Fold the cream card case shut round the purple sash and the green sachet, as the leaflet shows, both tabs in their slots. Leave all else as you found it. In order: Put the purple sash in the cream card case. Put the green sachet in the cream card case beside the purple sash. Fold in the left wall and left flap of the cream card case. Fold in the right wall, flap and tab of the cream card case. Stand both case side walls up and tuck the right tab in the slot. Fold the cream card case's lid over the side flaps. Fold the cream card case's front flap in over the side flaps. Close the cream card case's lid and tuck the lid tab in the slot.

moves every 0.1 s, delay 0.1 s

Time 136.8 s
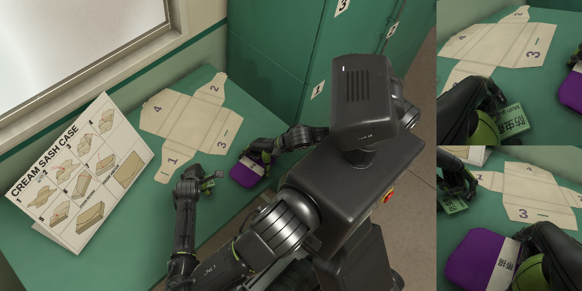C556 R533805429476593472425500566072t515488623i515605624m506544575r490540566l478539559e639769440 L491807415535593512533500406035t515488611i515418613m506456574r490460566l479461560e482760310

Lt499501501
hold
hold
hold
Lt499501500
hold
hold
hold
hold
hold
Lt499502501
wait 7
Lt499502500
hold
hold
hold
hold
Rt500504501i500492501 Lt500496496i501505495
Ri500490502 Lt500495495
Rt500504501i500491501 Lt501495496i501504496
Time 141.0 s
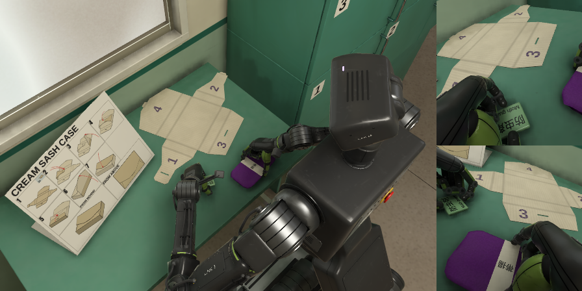C556 R533805429476593472425500566056t515497625i515592626m506544564r490541557l478541551e639769440 L492807415535593512533500406023t517480606i516427608m507456567r490459560l479460553e482760310

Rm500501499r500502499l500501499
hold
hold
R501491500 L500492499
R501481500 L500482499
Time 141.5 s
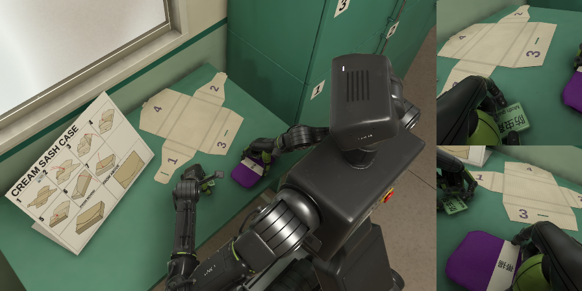C556 R533804429476593472425500566055t515498625i515592626m506545562r490543556l478542550e639769440 L491807415535593512533500406023t517480606i516427607m507456567r490459559l479459553e482760310

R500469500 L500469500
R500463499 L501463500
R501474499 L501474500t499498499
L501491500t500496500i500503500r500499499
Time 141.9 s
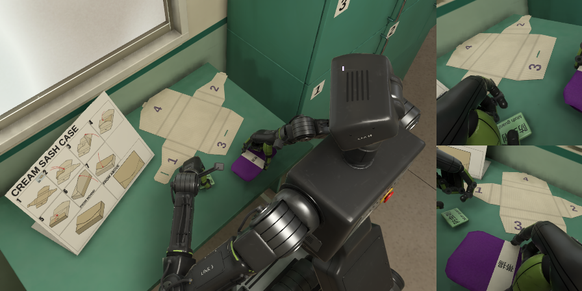C556 R533791429475593472425500566055t515498625i515592626m506545562r490543556l478542550e636769443 L491794415535593513533500406021t516479606i517430607m507456567r490459559l479459553e479757310

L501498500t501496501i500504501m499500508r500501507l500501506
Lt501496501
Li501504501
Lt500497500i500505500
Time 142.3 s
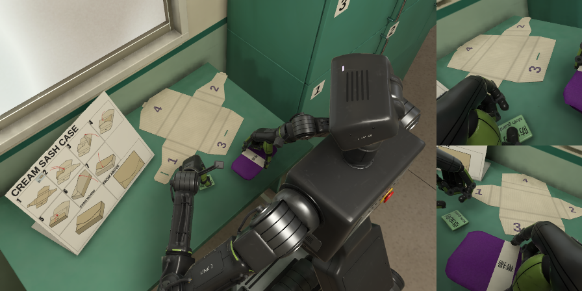C556 R533791429476593472425500566055t515498625i515592626m506545562r490543556l478542550e635769443 L491794415535593512533500406015t517475607i517433608m506457574r490460566l478461559e478757310

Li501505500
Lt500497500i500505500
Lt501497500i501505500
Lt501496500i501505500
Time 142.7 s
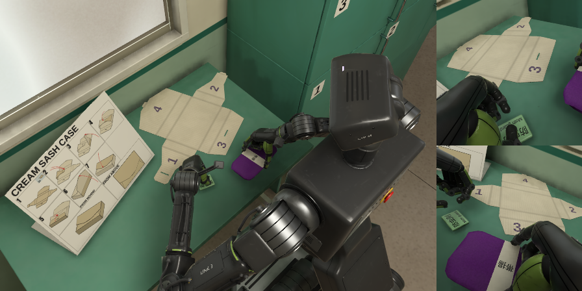C556 R533791429476593472425500566055t515498625i515592626m506545562r490543556l478542550e635769443 L491794415535593512533500406008t517471607i518439608m506457574r490460566l478461559e478757310

Li501505500
R492499507499498500500e493497509 L501503500500499500500t499511500i498484500
R477500521499496500500e481495518 L501509500500497500500t498517502i497478501
R468501532500495500500e473494521 L500513499500496500500i497480501
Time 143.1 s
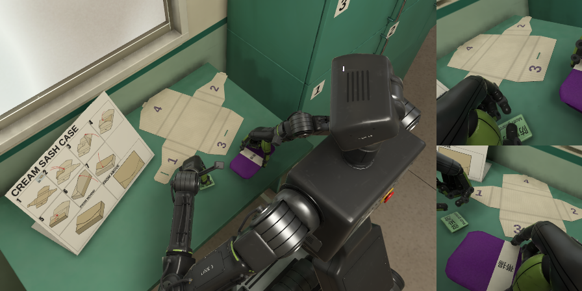C556 R530791432476593471424501565055t515498625i515592626m506545562r490543556l478542550e634768445 L491795415535593513534500406013t517474607i518434609m506456575r490460566l478461559e478757310

R465500535500494500500e470493520 L500515499500495500500t498508502
R464499534500494501500e469492519 L500514500500495500500
R465499534500494501500 L501512499500497500500t500501500
R465500533500494501500 L501511499500498500500
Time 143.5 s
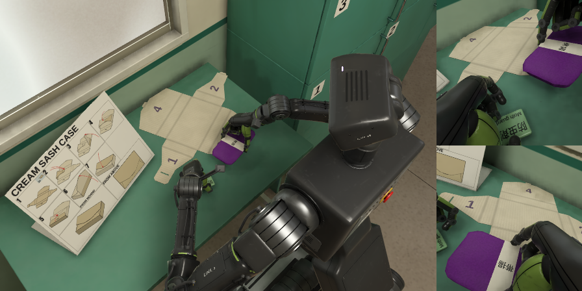C556 R514792447479593469418501557055t515498625i515592626m506545562r490543556l478542550e621765454 L491802415535593515541500409032t515485609i516420609m506456575r490460566l478461559e482760309

R465500533501494501500 L501509500
R465501533501494500500 L501509499
R465501534500494500500 L501509499
R465500534500494501500 L501506500
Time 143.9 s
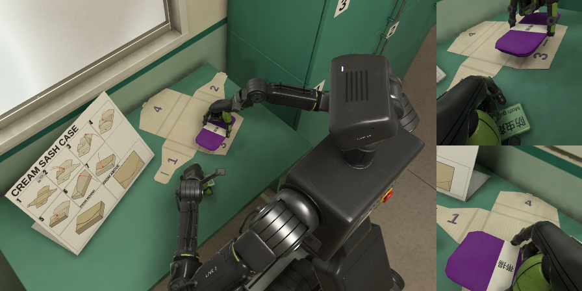C556 R498793462483593467413501549055t515498625i515592626m506545562r490543556l478542550e606760460 L491806415534593515542500409032t516486609i516420609m506456575r490460566l478461559e484762309

R465500534501495501500 L501502500
R469502530501495500500 L501500499
R476507523501495500500
R484511515
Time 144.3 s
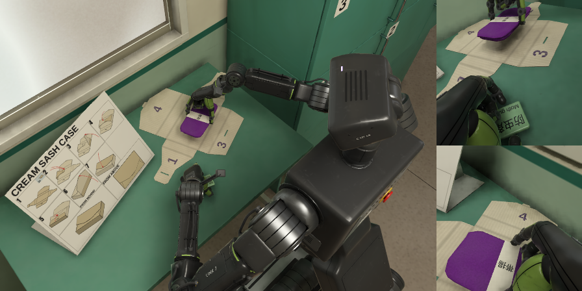C556 R484794476485593465409501541055t515498625i515592626m506545562r490543556l478542550e588752462 L491808415534593515542500409032t516486609i516420609m506456575r490460566l478461559e484762309

R492515508
R498517503 Lt499501500
R501519500
R502515499
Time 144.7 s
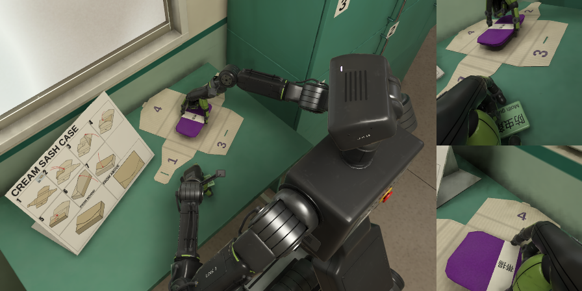C556 R480801480486593465408501540055t515498625i515592626m506545562r490543556l478542550e580750460 L491808415534593516542500409032t516486609i516420609m506456575r490460566l478461559e484762309

hold
R501500500
hold
hold
Rt500505501i500495501 L501500500t501495498i501505498
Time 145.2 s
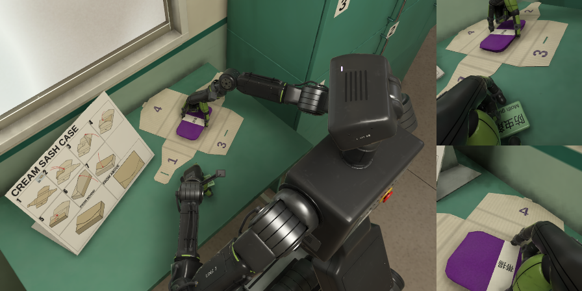C556 R480804480485593466408501540055t515498625i515592626m506545562r490543556l478542550e579751458 L491808415534593515542500409033t515486609i516420609m506456575r490460566l478461559e484762309

Rt499500500i500499500 L501501500
Rt500498500i500502500 L501502500t501495498
Rt500496500i500504500 Lt501496499i501505500
Rt501493498i501511498m500499503r500499502l500499501 Lt500499500i500503500m500500499r500500499
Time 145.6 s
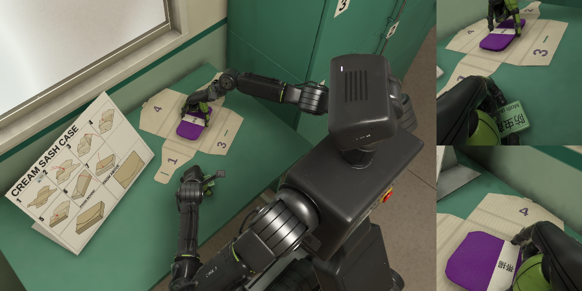C556 R480804479485593466408501540059t514496625i515594626m506545562r490543556l478542550e579751458 L491808415534593515542500409026t516482607i517424608m506456575r490460566l478461559e484762309

Rt501493498i501511498m500499506r500496503l501498505 Lt500497500i500505499m500500497r500500498l501500498
Rr500499505l500499504 Lt500494499i501506498r500500497
Rm500500506r500499504l501498504 Li501506498m500500497r500500497l501500497
Rt500499500m500500506r500501505l500499504 Lt500493498i501506498m500500497r500500497
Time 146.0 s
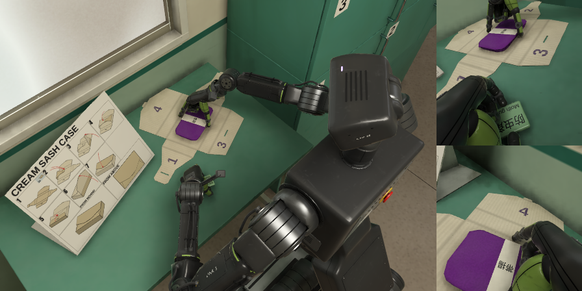C556 R480804480485593466408501540071t515488623i516606624m506544568r490541560l478540554e579751458 L491809415534593515542500409025t516481607i517427607m506456572r490460564l479460558e484762309

R501494499m500500505l501499504 L501496500t500495499i500504499m500500497r500500497l501500498
R501484499m500500503r500501503 L501488500t500498500i500502500m500500497r500500497l500500498
R502477500r500500502 L501477500m500500497l500500498
R502475500l500500501 L501465500r500499498l500499498
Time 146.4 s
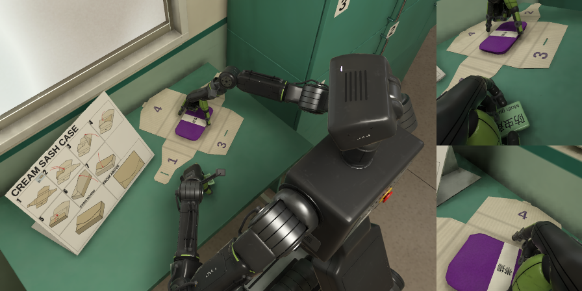C556 R480800479485593466408500540072t515488623i516606624m506544574r490541564l479539559e580751459 L491805415534593515542500409024t516480607i516427608m506456568r490460561l479460555e484762309

R501480499r500499501 L501466499
R501489500r500499501 L501481499i501504499r500498499
Li501503499
hold
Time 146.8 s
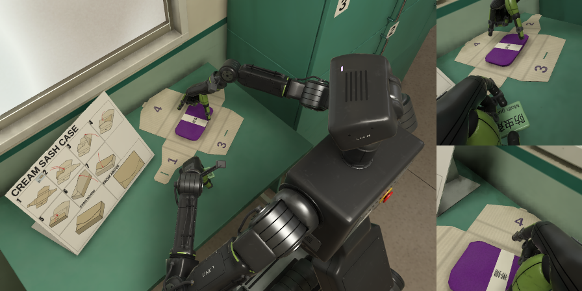C556 R480794480486593466409501540072t515488623i516606624m506544574r490540566l479539559e581749461 L491795415534593516542500409024t516481607i517426608m506456567r490459559l479459553e481759309

R501499499 Li500503499
R509499502500497500500t500510502i500490502 L499499508500497500500l500500501
R527499508500492498500i500488502 L493498525500490500500
R542499514500488496500t500508501i500492501 L489497539500485501500
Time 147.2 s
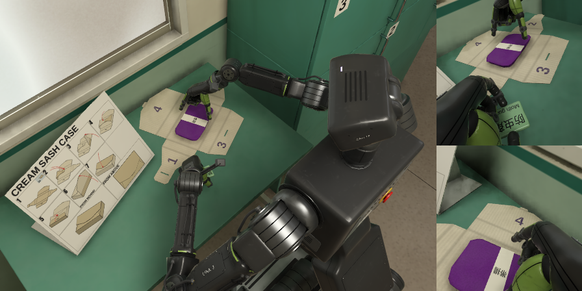C556 R483794480487593465407501537064t515493624i516600625m506544574r490540566l479539559e582749462 L490795418534593517545500411024t516481607i517426608m506456567r490458559l479459554e481760310

R546500516499487495500t500504500i500496500 L489497543500484501500t500497499
R546500515499487495500t500503500i500497500 L489498542500484500500i501504499l500500499
R545500514500487496500t500504500e522492512 L488498541500483501500t500496499i501505499m500499499r500500499e511507545
R544500513500486496500i500497500 L488497541500483501500t500495499m501499498r500499498l500499498e511504546
